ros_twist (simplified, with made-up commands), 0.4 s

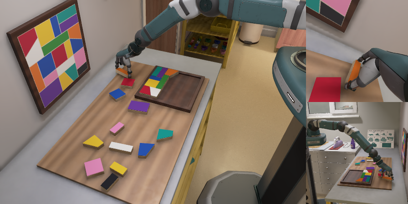R 686 -397 39, 7 8 -99, 75 -67 0, 55, tips 15 1 125, 15 97 126, 7 44 65. Base. Camera 492 621 746, 3 -75 -66, -100 -5 0

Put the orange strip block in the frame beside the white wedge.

twist: {linear: {x: -0.102, y: 0.085, z: 0.083}, angular: {x: -0.05, y: 0.04, z: 0.11}}
gripper: {position: 0.039}
thumb: {thumb_x: 0.000, thumb_y: 0.000, thumb_z: 0.000}
index: {index_x: 0.000, index_y: 0.000, index_z: 0.000}
middle: {middle_x: 0.000, middle_y: 0.000, middle_z: 0.000}
cmd_vel: {linear: {x: 0.000, y: 0.000}, angular: {z: 0.000}}
